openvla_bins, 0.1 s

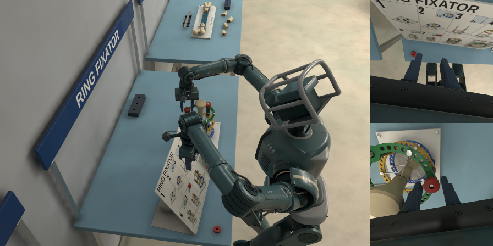R 11 -70 1614, 3 72 70, -100 5 -1, 37. L 22 148 1207, 2 72 69, 33 -66 68, 36. Base. Camera 1245, -3 -72 -69

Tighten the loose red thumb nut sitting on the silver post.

128 128 128 127 97 97 86 128 128 128 128 128 128 83 128 128 128
